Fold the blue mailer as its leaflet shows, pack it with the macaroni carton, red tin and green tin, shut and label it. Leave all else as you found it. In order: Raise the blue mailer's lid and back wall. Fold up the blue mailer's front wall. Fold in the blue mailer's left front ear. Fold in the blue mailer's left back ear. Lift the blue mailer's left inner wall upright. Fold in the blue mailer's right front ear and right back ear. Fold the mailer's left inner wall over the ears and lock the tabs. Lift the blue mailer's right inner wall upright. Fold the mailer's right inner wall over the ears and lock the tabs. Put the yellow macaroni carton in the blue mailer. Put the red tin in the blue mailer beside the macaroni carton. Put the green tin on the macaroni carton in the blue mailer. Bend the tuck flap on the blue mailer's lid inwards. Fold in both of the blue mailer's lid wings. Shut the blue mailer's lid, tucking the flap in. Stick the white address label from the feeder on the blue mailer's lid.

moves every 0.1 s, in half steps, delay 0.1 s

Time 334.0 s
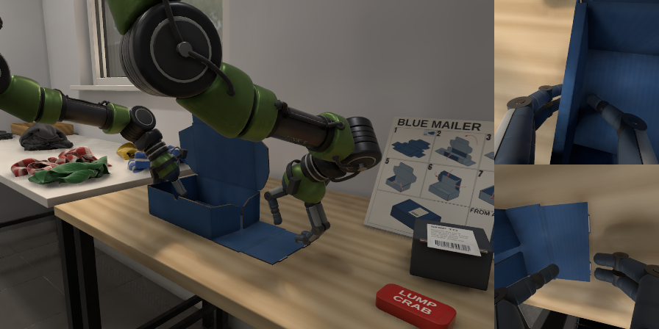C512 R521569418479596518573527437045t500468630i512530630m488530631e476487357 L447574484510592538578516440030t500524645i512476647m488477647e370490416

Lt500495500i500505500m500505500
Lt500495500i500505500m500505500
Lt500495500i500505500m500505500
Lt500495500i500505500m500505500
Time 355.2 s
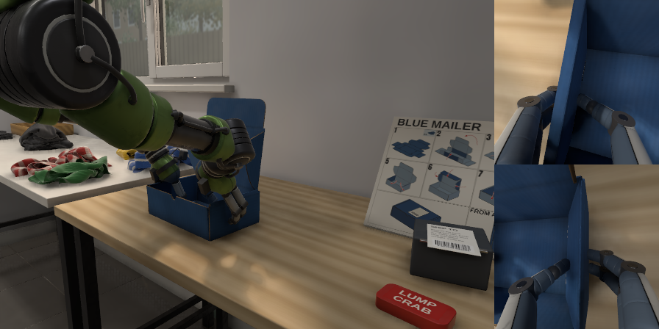C512 R487567443517587546579516441021t500483642i512522645m488521645e451489338 L447575485510591539578517440002t500507642i512487645m488487646e371490416

R496506496t500511495i500484495m500484495
R496506494498500500500t500512495
R496508494t500513494
R496508494t500517493i500482494m500482494
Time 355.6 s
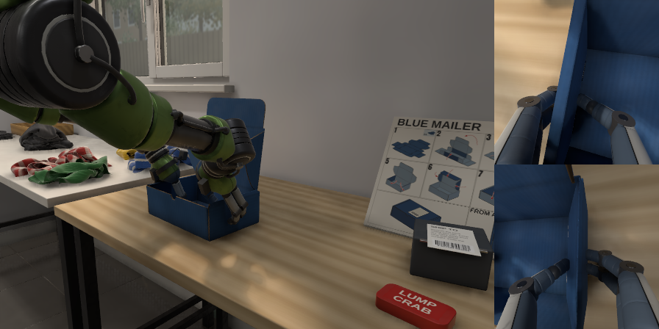C512 R487568442517588545579516441019t500483642i512520645m488519645e451489338 L447575485510591539578517440002t500507642i512488645m488487646e371490416

Rt500518492i500482494m500482494
Rt500519492i500482494m500482494
Ri500482494
Rt500520491m500482494
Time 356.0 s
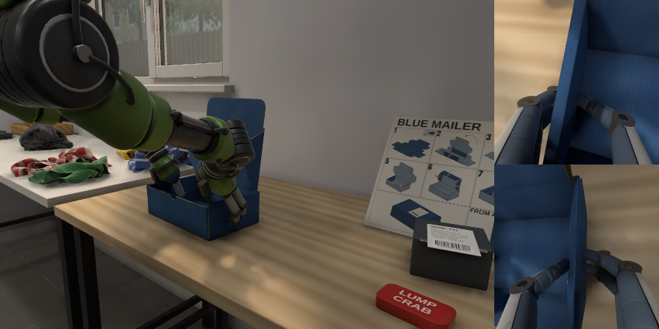C512 R488568442518587545579515441016t500484642i512517645m488517644e451489338 L447575485510591539578517440002t500507642i512488645m488487646e371490416

hold
hold
hold
L500500500500500500500
hold
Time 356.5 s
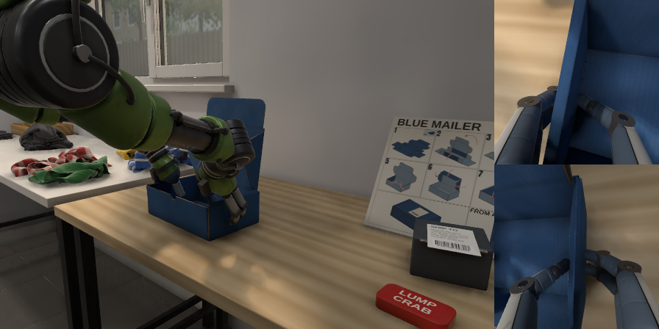C512 R488568442518587545579515441016t500484642i512517645m488516645e451489338 L447575485510591539578517440002t500507642i512488645m488487646e371490416

hold
L500502500
L498500500500500500500
hold
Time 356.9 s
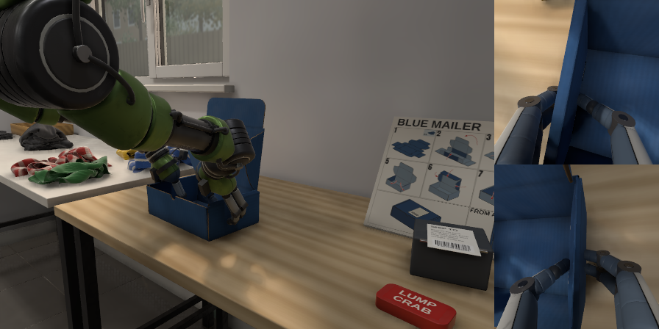C512 R488568442518588545579515441015t500484642i512517645m488516645e451490337 L447574485510591540578517440003t500507642i512488645m488487646e371490416

hold
L500500498
L498500500
hold
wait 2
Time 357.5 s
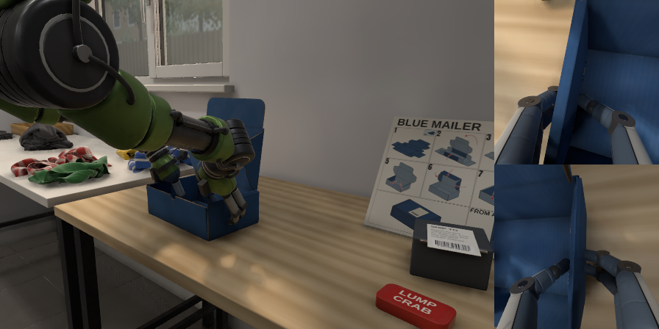C512 R488568442518588545579515441015t500484643i512516645m488516644e451489337 L447574485510591540578518440003t500508642i512488646m488488646e371490416

Lt500481489i500518492m500519491
Lt500492496i500508497m500508497
Lt500501500i500499500m500499500
L500500498t500502500i500498500m500498500
Lt500503500i500497500m500497500
Lt500503500i500497500m500497500
Lt500511501i500492500m500492499
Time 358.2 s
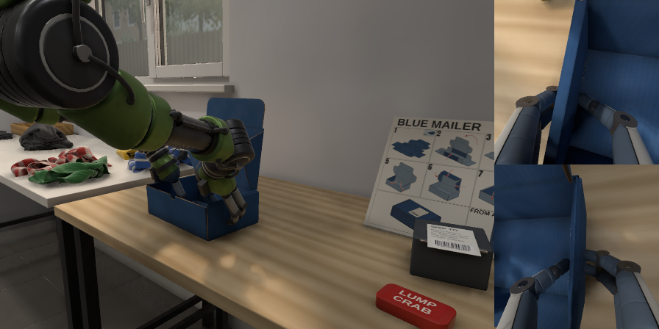C512 R487568442518588545579515441015t500484643i512516645m488515644e451489337 L447574485510591540578517440008t500510643i512485646m488485647e371490416

Lt500511502i500492500m500493500
Lt500509502i500495500
R496504498 Lt500508502
Lt500508503
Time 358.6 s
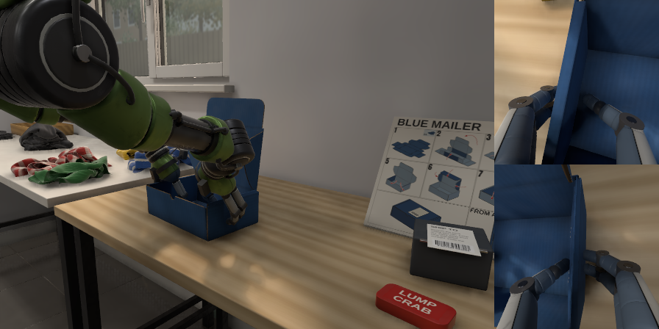C512 R487568442518588545579515441014t500484643i512516645m488515644e451489337 L447574485510591540578517440024t500519643i512478646m488478647e371490416

Lt500509503
Lt500509503
Li500499501
Lt500509502
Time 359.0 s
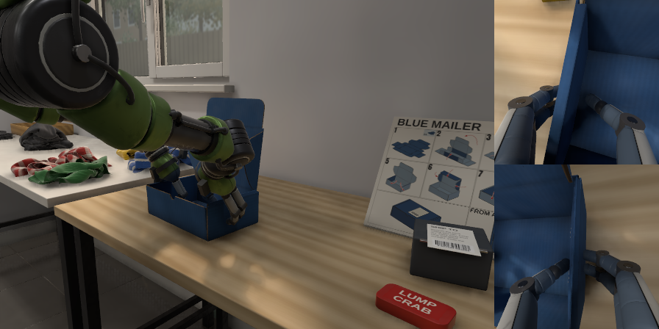C512 R487568442518588545579515441014t500484643i512516645m488515644e451489337 L447574485510591540578517440028t500522645i512477647m488477647e370490416

Lt500509502
Lt500510502
L498500498498500500500
L498486496
L498464494494500502500t500509502
L498432498486504505500t500504501
L498406504478506509500t500495499
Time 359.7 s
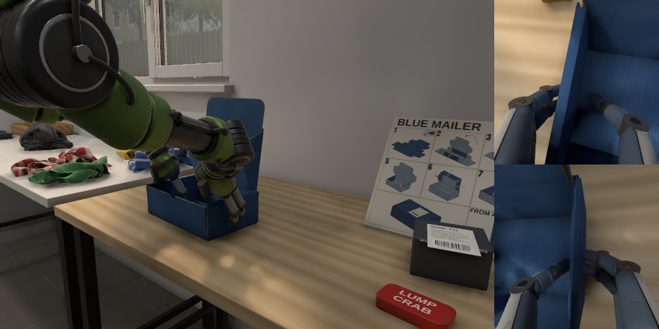C512 R487568442518588545579515441014t500484643i512516644m488515644e451489337 L447573485510592539578516440035t500529647i512477647m488477647e370490416

L496392510471508515500t500493499
Rt500521490 L496400510471508515500t500494499
L496432508t500497499
L498466504
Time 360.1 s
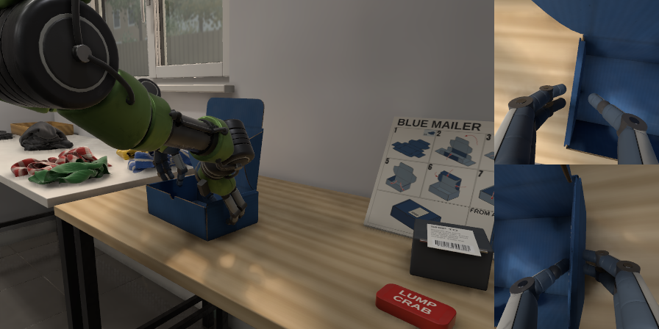C512 R487568442517588545579515441014t500484643i512515644m488515644e451489337 L446556485506597525575512435032t500526646i512477647m488477647e373490419

hold
hold
hold
L526500463498504492500t500498500i500503500m500503500
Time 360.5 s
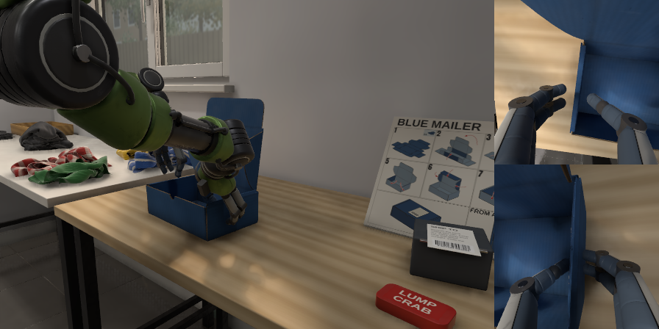C512 R487568442517588545579515441014t500484643i512515644m488515644e451489337 L446552486504598521574511434030t500524645i512477647m488477647e375490420

L553502430495506482500t500495500i500506500m500505500
L574504411491508470500m500505500
L576508419488508463500t500495500i500506500m500505500
L569514445484510459500t500495500i500505500m500505500
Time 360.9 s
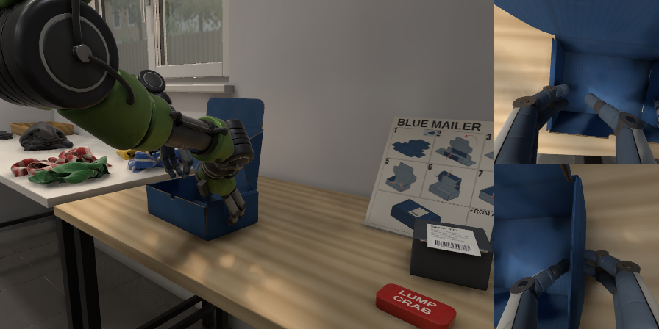C512 R487568442517588545579515441014t500484643i512515644m488514644e451489337 L455552476515597518572502431021t500520645i512482647m488481647e373490418

L562518467480510457500t500496499i500504499m500503499
L555522482478510455500t500487495i500511496m500511496
L553522488478510455500t500496499i500504499m500504499
L552522490478510455500t500491497i500508498m500507498
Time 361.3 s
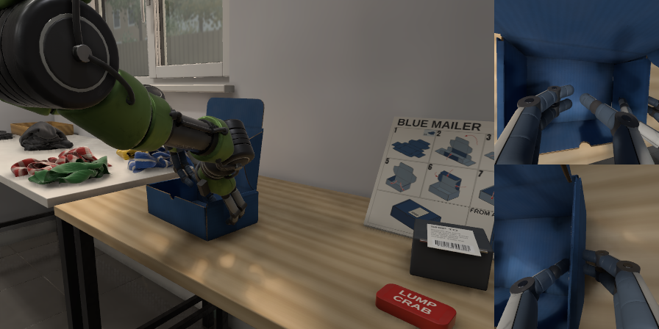C512 R487568442517588545579515441014t500484643i512515644m488514644e451489337 L466555470538592506566477428004t500511643i512490645m488489645e373490419

L553524488478510457500t500505503i500495502m500496502
L554524490480510457500
L555526486480510459500
L557534475485508467500t500503501
